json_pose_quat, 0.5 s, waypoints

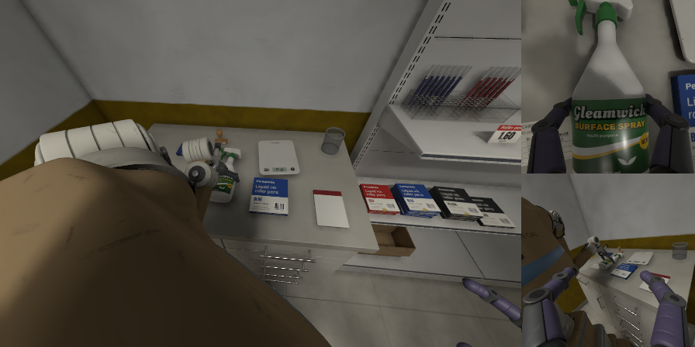R 285 -105 286, 0 100 -7, 96 -2 -30, 99, tips 0 -59 146, 0 57 147. L 238 503 35, 29 22 -93, 67 -74 3, 94, tips 0 57 147, 0 -54 147. Camera 64 60 585, 42 51 -75, 77 -64 0
{"right": {"position": [0.285, -0.105, 0.286], "rotation": [0.550, -0.588, -0.435, -0.403], "gripper": 0.099, "thumb": [0.000, -0.059, 0.146], "index": [0.000, 0.057, 0.147]}, "left": {"position": [0.238, 0.503, 0.035], "rotation": [0.053, -0.916, -0.355, -0.177], "gripper": 0.094, "thumb": [0.000, 0.057, 0.147], "index": [0.000, -0.054, 0.147]}}

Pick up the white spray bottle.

{"right": {"position": [0.286, -0.104, 0.286], "rotation": [0.550, -0.587, -0.436, -0.404], "gripper": 0.101, "index": [0.000, 0.058, 0.147]}, "left": {"position": [0.313, 0.484, 0.086], "rotation": [0.081, -0.913, -0.310, -0.252], "gripper": 0.080, "thumb": [0.000, 0.018, 0.142], "index": [0.000, 0.003, 0.132]}}
